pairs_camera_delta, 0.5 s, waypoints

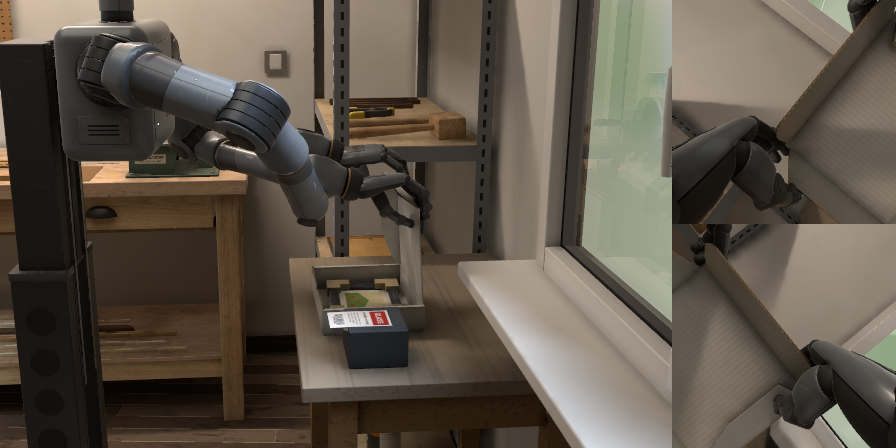R 156 -12 1771, 62 77 18, 76 -64 14, 9, tips 17 35 121, 25 62 122, 6 58 123, -14 63 121. L 126 -86 2005, 59 70 40, -81 54 25, 42, tips 16 -17 124, 26 -75 125, 6 -75 125, -15 -75 121. Base. Camera 699, 0 -96 -27

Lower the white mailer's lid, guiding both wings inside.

R: position x=+0 y=+0 z=+0 rotation rx=+0.0 ry=-0.1 rz=-0.1 grip=-9 thumb thumb_x=+0 thumb_y=+13 thumb_z=-3 index index_x=+0 index_y=-8 index_z=-1 middle middle_x=+0 middle_y=-11 middle_z=-2 ring ring_x=+0 ring_y=-8 ring_z=+0 | L: position x=-8 y=+5 z=-18 rotation rx=-0.2 ry=+0.0 rz=+0.0 grip=-4 thumb thumb_x=+2 thumb_y=-4 thumb_z=-1 index index_x=+0 index_y=+0 index_z=+0 middle middle_x=+0 middle_y=+0 middle_z=+0 ring ring_x=+0 ring_y=+0 ring_z=+0 | base forward=+0 left=+0 turn_left=+0.0
